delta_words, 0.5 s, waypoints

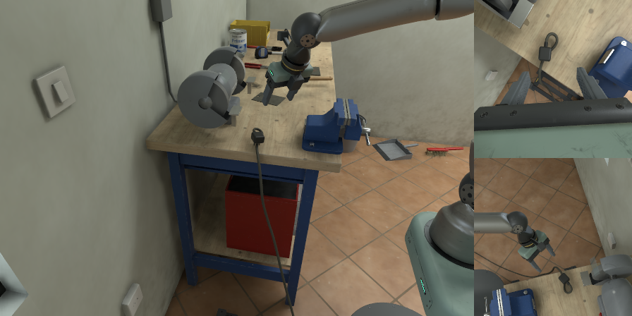R 116 371 827, -20 90 39, 90 1 43, 72. Base. Camera 1460, 0 57 82, 100 0 0

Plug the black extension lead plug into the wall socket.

R left 33 down 66 away 1 tipaway 13 cw 9 tipleft 9 B500500500
